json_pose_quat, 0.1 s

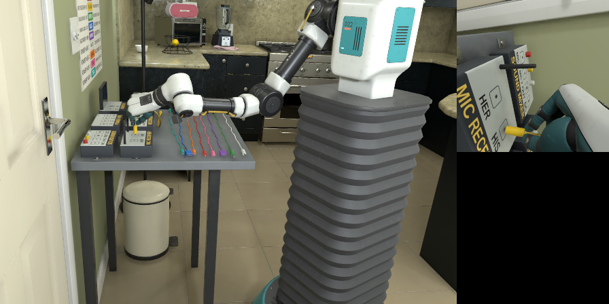R 573 -445 937, -6 -69 -72, 98 -17 8, 0, tips 14 37 125, 17 52 126, 6 45 63, -10 43 56, -22 42 51. Base. Camera 1088 828 1338, -55 -76 -34, -82 56 6
{"arm": {"position": [0.573, -0.445, 0.937], "rotation": [0.268, 0.719, 0.586, -0.262], "gripper": 0.000, "thumb": [0.014, 0.037, 0.125], "index": [0.017, 0.052, 0.126], "middle": [0.006, 0.045, 0.063], "ring": [-0.010, 0.043, 0.056], "little": [-0.022, 0.042, 0.051]}, "base": [0.000, 0.000, 0.000]}

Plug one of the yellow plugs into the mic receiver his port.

{"arm": {"position": [0.571, -0.444, 0.928], "rotation": [0.263, 0.719, 0.588, -0.262], "thumb": [0.017, 0.061, 0.115], "index": [0.021, 0.026, 0.114], "ring": [-0.011, 0.043, 0.056], "little": [-0.021, 0.042, 0.051]}}
